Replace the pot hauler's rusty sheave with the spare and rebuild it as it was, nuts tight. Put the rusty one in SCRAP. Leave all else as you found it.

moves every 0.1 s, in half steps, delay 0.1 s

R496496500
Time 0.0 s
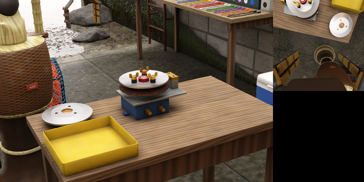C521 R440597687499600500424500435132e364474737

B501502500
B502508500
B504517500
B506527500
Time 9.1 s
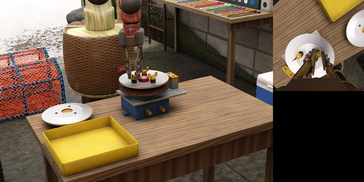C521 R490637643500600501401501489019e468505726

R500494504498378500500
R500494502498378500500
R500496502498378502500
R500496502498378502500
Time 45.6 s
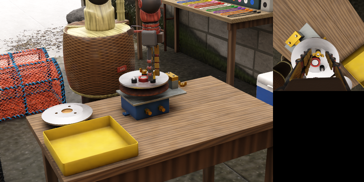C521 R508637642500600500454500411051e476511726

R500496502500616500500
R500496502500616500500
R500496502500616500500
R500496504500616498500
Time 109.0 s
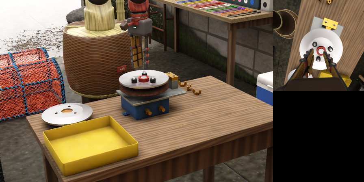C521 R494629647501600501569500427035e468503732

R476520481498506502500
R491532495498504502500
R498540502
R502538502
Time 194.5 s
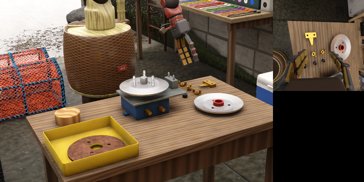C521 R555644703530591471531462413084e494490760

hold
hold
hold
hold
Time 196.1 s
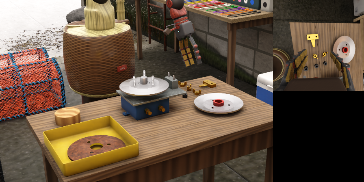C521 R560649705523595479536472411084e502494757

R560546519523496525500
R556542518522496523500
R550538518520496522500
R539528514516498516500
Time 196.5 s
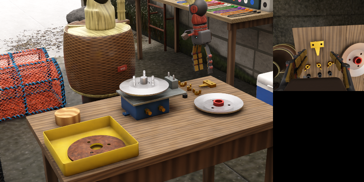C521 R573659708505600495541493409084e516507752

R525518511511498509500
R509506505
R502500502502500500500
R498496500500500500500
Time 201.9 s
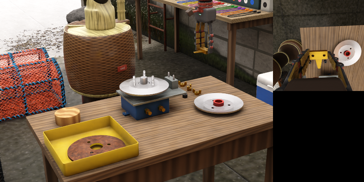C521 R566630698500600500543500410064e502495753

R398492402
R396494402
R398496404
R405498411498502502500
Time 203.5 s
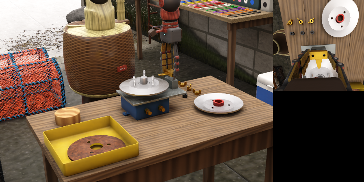C521 R529641662500600500541499409064e488503733

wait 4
R500496504
hold
hold
hold
R498504504
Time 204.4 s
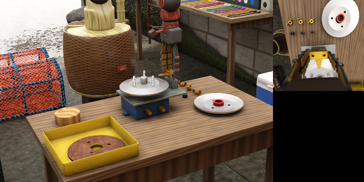C521 R529641662500600500542499409064e488502733

R498512502
R498516502
R498512502502500500514
R498504502
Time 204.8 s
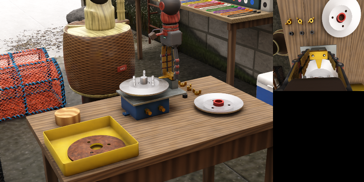C521 R529645662500600500542500409064e489504731

hold
hold
hold
R500498502
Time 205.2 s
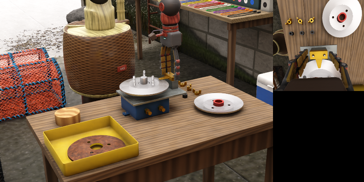C521 R528645662500600500542500409078e489505731

hold
hold
hold
R498480502
R498464502498500500478
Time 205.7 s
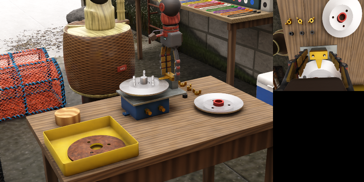C521 R529645662500600500542500409078e489504731

R498442502
R502432502500502500500
R517434496
R535450492502502500500
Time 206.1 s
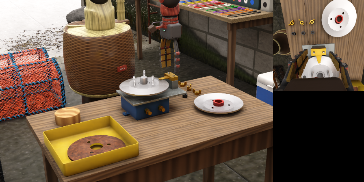C521 R529633661501600499541499409077e487499736

R564468483502504500500
R591480476500508500500
R610492470500508500500
R620496469500508500500
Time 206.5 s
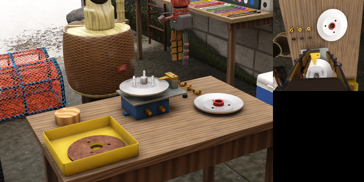C521 R544627657500600500537500407056e495506733

R614502471498508498500
R602512473498508498500
R579530479498508498500
R558552484498506498500
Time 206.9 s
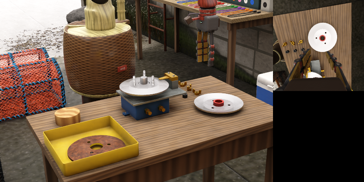C521 R568629650500600500532501405056e508522728

R533578490498504498500
R517594494498504498500
R504600496
R498590498498502498500
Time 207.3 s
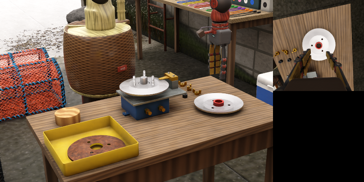C521 R575647648499600500528500404056e514536724

R496566502
R496540502
R496514502
hold
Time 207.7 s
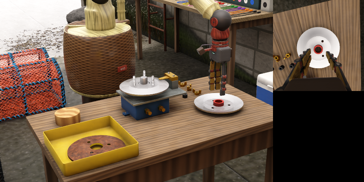C521 R575659648500600500528500404056e515541722

hold
hold
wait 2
R496498500
hold
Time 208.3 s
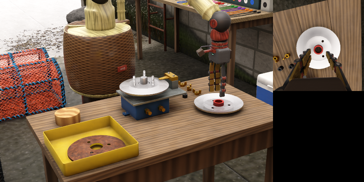C521 R575660648500600500528500404056e515541722

hold
hold
R500508502500500500495
R502522504500498500500
R504536504
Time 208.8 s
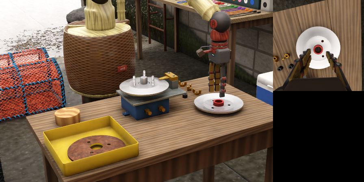C521 R575662648500600500528500404056e515543722

R504540502500498498500
R500536502500498498500
R496526502
R496508500
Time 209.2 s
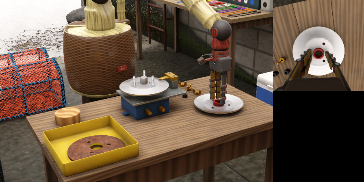C521 R576670649500600500530500404051e517549721

hold
hold
R498496502500500500460
R498498502500500500460
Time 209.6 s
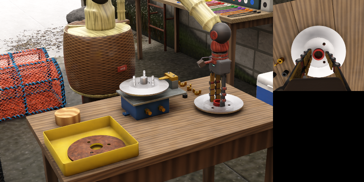C521 R576671649500600500530500404051e517549720

R498498502500500500460
hold
hold
R496494500500500500460
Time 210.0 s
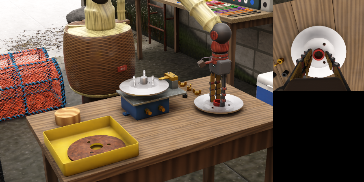C521 R576671649500600500530500404042e517549720

R496494500500500500460
R496494500500500500490
R496494502500500500490
R496494502500500500490
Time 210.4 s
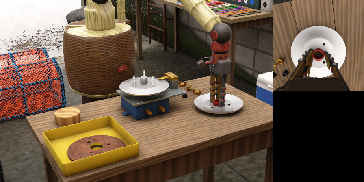C521 R576671649500600500529500404041e517549720

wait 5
R498484500
R498472500
R498454500
R498438500498500498500
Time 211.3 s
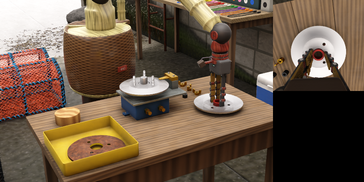C521 R576671649500600501529501404041e516547721

R498440502
R496448502
hold
hold
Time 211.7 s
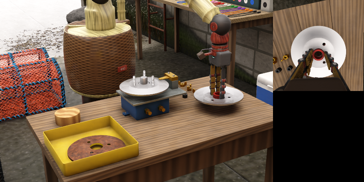C521 R576661649501600500530500404041e515541722

R498490502
hold
hold
hold
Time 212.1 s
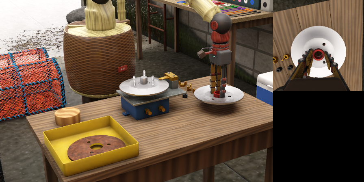C521 R576661648501600500530500404041e515541722

R496486502
R496486502
hold
hold
R498474502
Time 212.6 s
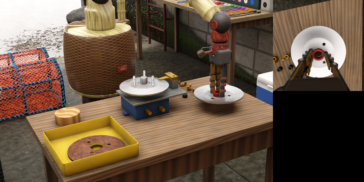C521 R576661649501600500530500404041e515541722

R498458502
R498434502500502500500
R496418502500504500500
R494400501500504500500
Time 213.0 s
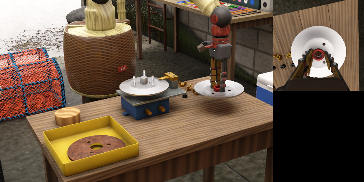C521 R576652649500600500528500404041e514536724

R492388501500504500500
R484388500500506500500
R474400501500506500500
R456418501500506500500
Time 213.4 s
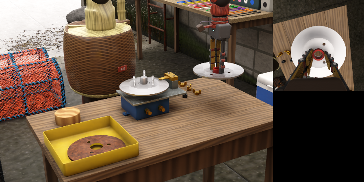C521 R573631649500600500524500403041e510524727

R442434499500508500500
R422452499500510500500
R405466499500510500500
R393480500500512500500
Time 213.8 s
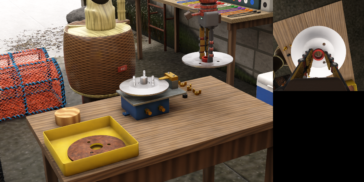C521 R558623649501600499518499402041e500512730

R388484497500512500500
R386488497502512502500
R385490499502512502500
R385490501502514502500
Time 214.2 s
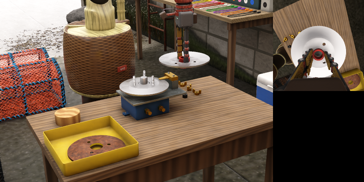C521 R535623648501600500509500400041e488503732

R387488501500514500500
R389486499500512500500
R395488500500510502500
R411492500500510502500
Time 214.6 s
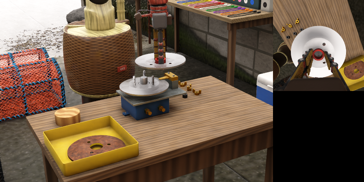C521 R511623648501600500500500400041e476497733

R432496500500508502500
R453508503502506502500
R470516503500504502500
R486520502
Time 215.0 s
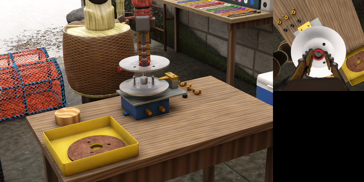C521 R500626648500600500495500400041e472497732

R496514504500502500500
R500502504
Re508504483
Re508502485
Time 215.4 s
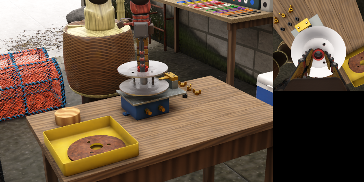C521 R499630648500600500494500400041e472498731

Re508502485
hold
hold
R502488502
R504490502
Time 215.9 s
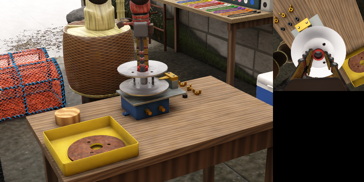C521 R499630648500600500494500400041e472498731

Re507498489
R502488504
Re508502487
hold
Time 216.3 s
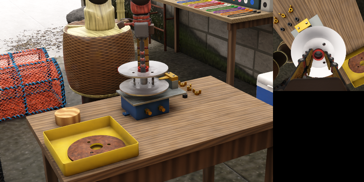C521 R500630648500600500494500400041e472498730

hold
R502492504
R502498504
R502500504
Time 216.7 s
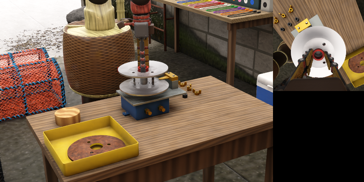C521 R500631648500600500494500400041e472499730

R500500502
R500498502
R500496504
R500492504
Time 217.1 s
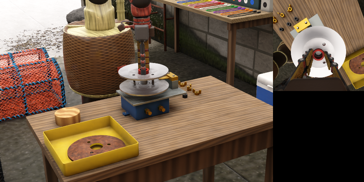C521 R500633648500600500494500400041e473500729

hold
hold
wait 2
R500498502
R500508502
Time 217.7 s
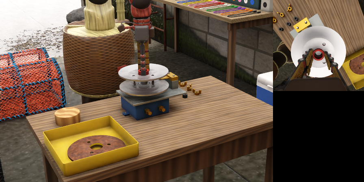C521 R500634648500600500494500400041e473500729

R500518504
R500516502
R500512504
R500512504498500500510
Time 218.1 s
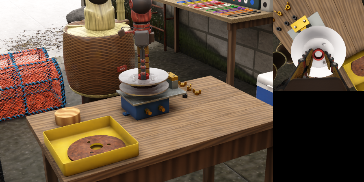C521 R500640648500600500494500400041e473503726

R500506504498500500509
hold
hold
hold
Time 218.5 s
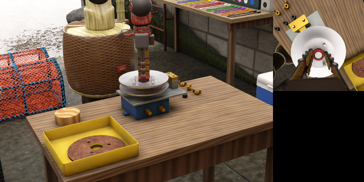C521 R500641648501600500494500400046e474504726

hold
hold
hold
hold
R502480504
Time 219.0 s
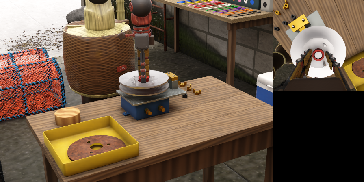C521 R500641648500600500494500400050e474504726

R502462504500500500490
R502442504
R505438511
R519448526500498500500
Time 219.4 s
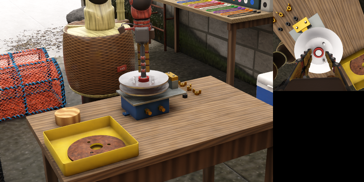C521 R500632648501600499494499400050e473499730

R537464546500496500500
R560482571500494500500
R578490589500494500500
R589496603502494500500
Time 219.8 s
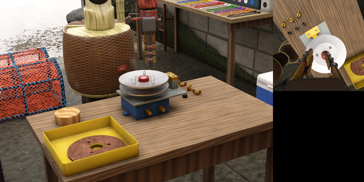C521 R512627661500600499498499400040e477493739

R591496605502494500500
R587502602502494500500
R580512594500494498500
R564532576500494498500
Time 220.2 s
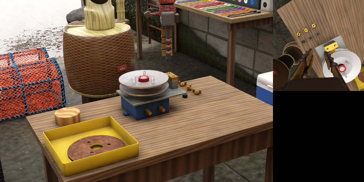C521 R531628682500600499502499400040e485490749

R546554556502496498500
R528582533502496498500
R514604518
R503610506500498498500
